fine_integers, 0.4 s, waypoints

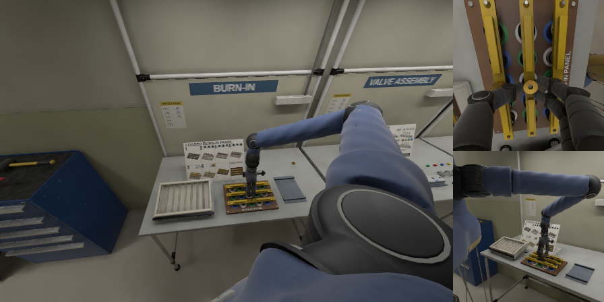R 512 -525 67, -8 5 -100, -80 59 9, 21, tips 0 -21 176, 15 24 178, -15 21 177. Base. Camera 124 -61 888, 62 -45 -64, -59 -81 0
51222,-52500,6726,13971,-27529,-1239,2128,0,-2103,17609,1517,2448,17841,-1517,2103,17716,0,0,0

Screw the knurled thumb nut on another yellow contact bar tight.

51061,-52388,6720,21290,-22625,-1302,3334,0,-2761,17604,1517,2604,17807,-1517,2498,17824,-2,7,-2
